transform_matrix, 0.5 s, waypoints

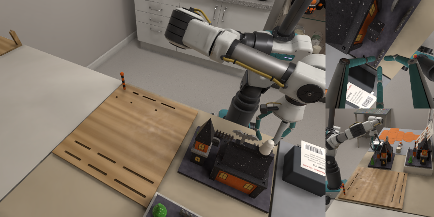R 499 -55 75, 5 -1 -100, -98 20 -6, 29, tips 0 -21 199, 18 10 199, -18 11 199. Base. Camera 944 -337 651, -66 -14 -74, -22 98 1
matrix: -0.203 -0.978 0.054 0.499 -0.979 0.202 -0.014 -0.055 0.003 -0.056 -0.998 0.075; gripper: 0.029; thumb: 0.000 -0.021 0.199; index: 0.018 0.010 0.199; middle: -0.018 0.011 0.199
base: 0.000 0.000 0.000

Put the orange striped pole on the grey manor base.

matrix: -0.202 -0.979 0.041 0.439 -0.979 0.202 -0.012 -0.225 0.004 -0.042 -0.999 0.129
